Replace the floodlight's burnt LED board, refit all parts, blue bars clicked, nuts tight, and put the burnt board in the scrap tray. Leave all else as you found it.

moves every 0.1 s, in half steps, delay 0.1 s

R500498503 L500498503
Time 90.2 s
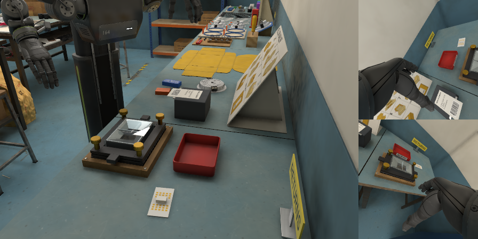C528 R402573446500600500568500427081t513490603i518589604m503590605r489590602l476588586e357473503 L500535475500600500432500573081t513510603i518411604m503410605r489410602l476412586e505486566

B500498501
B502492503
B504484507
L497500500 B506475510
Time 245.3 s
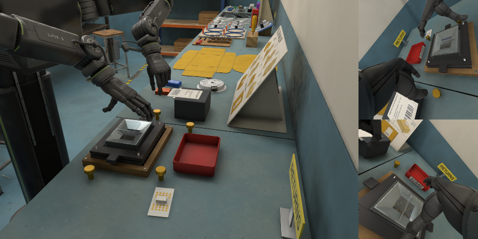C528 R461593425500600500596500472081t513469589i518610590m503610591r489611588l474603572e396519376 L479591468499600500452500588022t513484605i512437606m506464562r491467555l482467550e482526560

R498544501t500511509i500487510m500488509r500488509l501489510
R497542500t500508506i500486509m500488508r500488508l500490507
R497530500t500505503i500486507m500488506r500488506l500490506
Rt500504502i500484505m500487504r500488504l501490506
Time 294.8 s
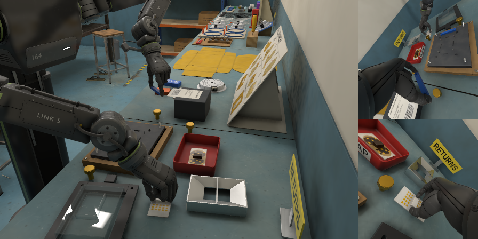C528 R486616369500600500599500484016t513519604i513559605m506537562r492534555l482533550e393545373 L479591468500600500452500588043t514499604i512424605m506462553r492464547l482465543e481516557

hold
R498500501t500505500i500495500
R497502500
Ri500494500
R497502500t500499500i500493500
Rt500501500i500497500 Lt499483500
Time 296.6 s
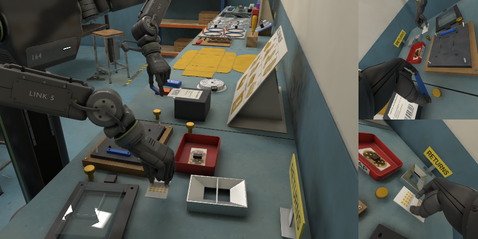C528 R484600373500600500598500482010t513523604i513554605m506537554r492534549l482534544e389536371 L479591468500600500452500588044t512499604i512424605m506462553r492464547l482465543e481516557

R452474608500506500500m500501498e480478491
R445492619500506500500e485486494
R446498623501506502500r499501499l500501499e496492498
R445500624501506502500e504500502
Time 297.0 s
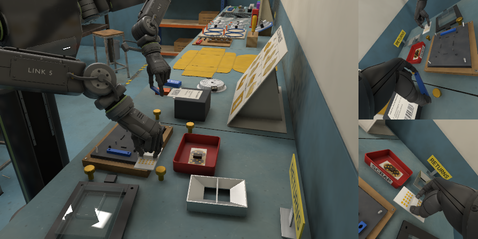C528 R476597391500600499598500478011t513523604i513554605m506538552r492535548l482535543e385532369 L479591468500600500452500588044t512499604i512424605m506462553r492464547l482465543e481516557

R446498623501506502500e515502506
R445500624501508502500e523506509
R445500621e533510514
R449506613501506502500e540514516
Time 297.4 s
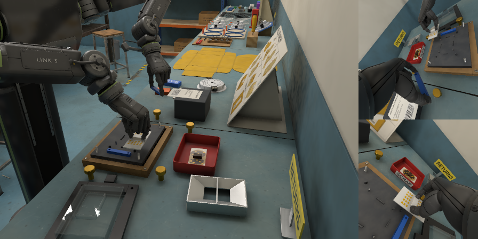C528 R467597411500600499596500474011t513523604i513554605m506538552r491535547l482535543e388533370 L479591468500600500452500588044t512499604i512424605m506462553r492464547l482465543e481516557

R455512600e542512519
R470524570
R481534539
R490532516500500500500
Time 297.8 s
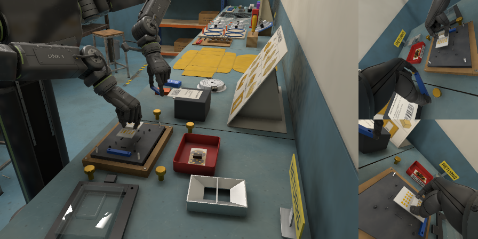C528 R462601425500600500596500472011t513523604i513554605m506538552r491535547l482535543e394536373 L479591468500600500452500588044t512499604i512424605m506462553r492464547l482465543e481516557

R495520504
R497510503
R498502501
hold
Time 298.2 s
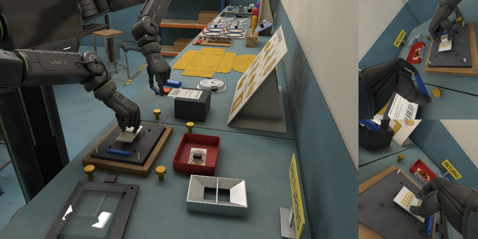C528 R461603425500600499596500472011t513523604i513554605m506538552r491535547l482535543e395538374 L479591468500600500452500588044t512499604i512424605m506462553r492464547l482465543e481516557

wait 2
R499506498500502500500
R499512498
R499516498
R499514498
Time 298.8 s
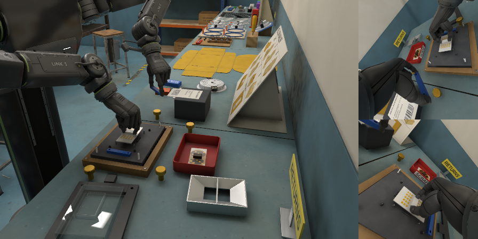C528 R462605425500600500596500471011t513523604i513554605m506538552r491535547l482535543e395539374 L479591468500600500452500588044t512499604i512424605m506462553r492464547l482465543e481516557

R497512500
R497510500
R498510501
R498508501
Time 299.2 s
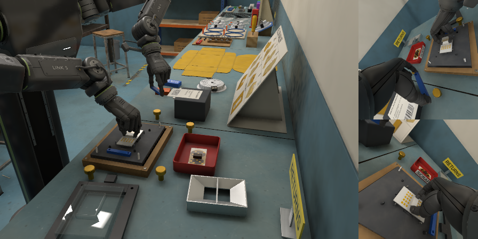C528 R462607425500600500596500471011t513523604i513554605m506538552r491535547l482535543e395540374 L479591468500600500452500588044t512499604i512424605m506462553r492464547l482465543e481516557

hold
R497502500
hold
hold
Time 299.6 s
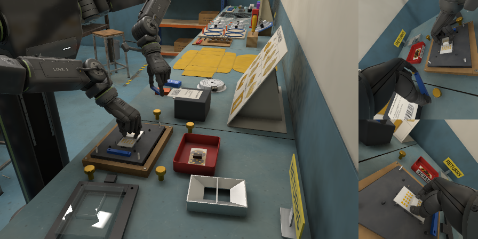C528 R462608425500600500596500471011t513523604i513554605m506538552r491535547l482535543e395541374 L479591468500600500452500588044t512499604i512424605m506462553r492464547l482465543e481516557

Rt501506499i501494499
R498498501t500499500i500499500
R498496501i500501500
R498492501t500499500i500502500
R499484498t500498500i500502500
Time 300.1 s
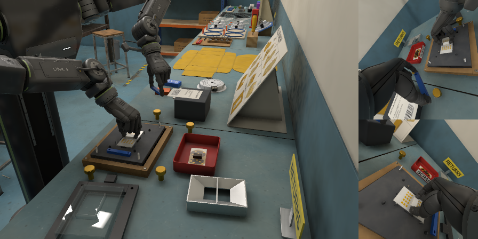C528 R462608425500600500596500471014t513521605i513556606m506538552r491535547l482535543e395541374 L479591468500600500452500588044t512499604i512424605m506462553r492464547l482465543e481516557

R497476497t500497500i500503500
R494470487t500492500i500508500m500499504r500500501l500498502
R491468476502502499500t500488500i500513500m500499505r500499505l500499502
R487476459t500484500i500517500m500500505l501498505e463478481
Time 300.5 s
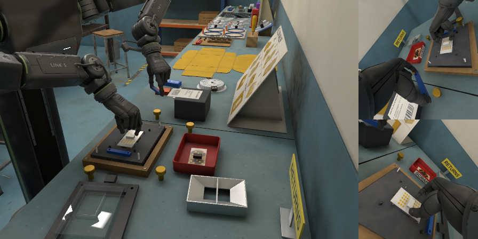C528 R461604424500600499596500471021t513516605i513562606m506537554r491535548l482534544e394539373 L479591468500600500452500588044t512499604i512424605m506462553r492464547l482465543e481516557

R482488447t500482500i500518500m499500505r500499503l500500503
R481496440t500483499i500516499m499500504r500500502l500500502
R480498439m500499504r500500502l500500501
R481504440i500504499l500500501
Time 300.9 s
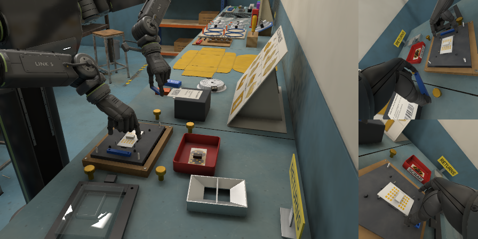C528 R458602414500600500596500471055t512493604i513585605m505537561r491534553l482534547e384536369 L479591468500600500452500588044t512499604i512424605m506462553r492464547l482465543e481516557

R481510446498502501500r500500502l500500501
R485522460l500500501
R492528478
R496530493r500500501l501500501
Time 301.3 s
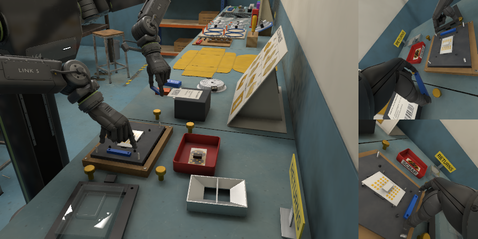C528 R456605407500600500595500470057t512492604i513586605m506536562r491534555l481533549e378537367 L479591468500600500452500588044t512499604i512424605m506462553r492464547l482465543e481516557

R499524498
R498516501
Rl500499501
hold
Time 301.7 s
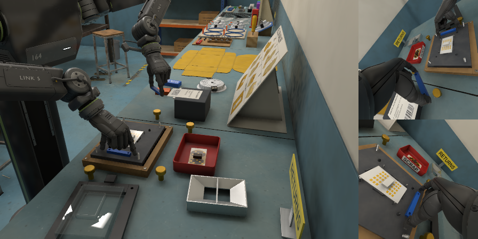C528 R456608406499600500595500470057t512492604i513586605m506536562r491534555l482533549e379539367 L479591468500600500452500588044t512499604i512424605m506462553r492464547l482465543e481516557

R498500501
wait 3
R498500501t500508501i500495501
R498502501
Ri500496500
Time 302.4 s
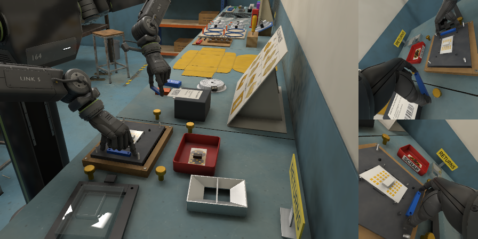C528 R456609406499600500595500470054t513494604i513585605m506536562r491534556l482532550e379539367 L479591468500600500452500588044t512499604i512424605m506462553r492464547l482465543e481516557

Rt500504500i500500499e502494499
Rt500501500i500504499
Rt500506501i500499500m500500499r500500499l501500499
Rt500510501i500494501m500500497r500500497l501500498
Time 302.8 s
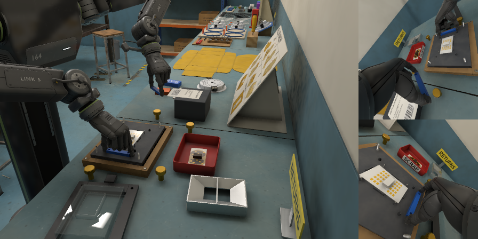C528 R456609406500600500595500470046t513499605i513579607m506536562r491534556l482532550e379539367 L479591468500600500452500588044t512499604i512424605m506462553r492464547l482465543e481516557

Rt500511501i500492501
Ri500492501m500500497l501500498
R498496501m500500497r500500498l501500498
R501480510t501511501r500500498 Lt499483500i502517500
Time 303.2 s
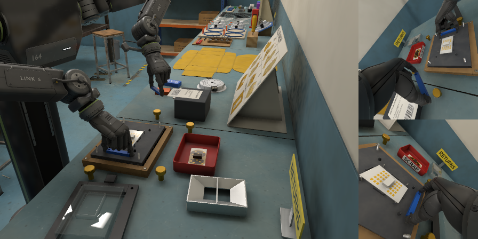C528 R456609406500600500595500470044t512500605i513577607m506536559r492534553l483533548e379539367 L479591468500600500452500588044t512499604i512424605m506462553r492464547l482465543e481516557

R504464523500498500500i500494501m500500497r500500498l500500498
R509464539
R513476549500496500500m500500497r500500498l500500498
R511492548 Lt502483500
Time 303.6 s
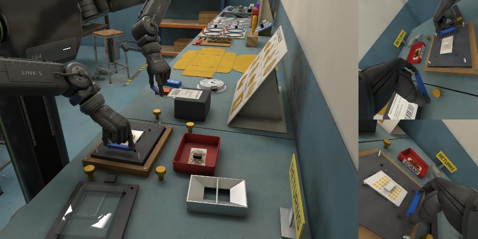C528 R457604410500600500596500471044t513501605i513578607m506537555r492534551l482533546e382537368 L479591468500600500452500588043t511499604i513424605m506462553r492464547l482465543e481516557

R508500538
R504504523m500501499r500501498l500501499
R501504510
R500502503
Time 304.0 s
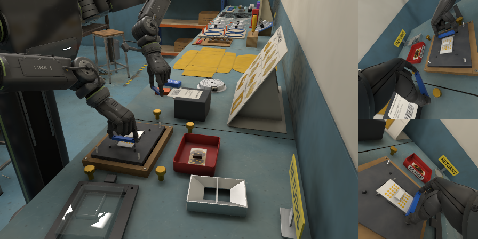C528 R459604416499600500596500471044t513501605i513578607m506537554r492534549l482533544e386538370 L479591468500600500452500588044t511499604i513424605m506462553r492464547l482465543e481516557

Lt503483500i500517500
hold
hold
hold
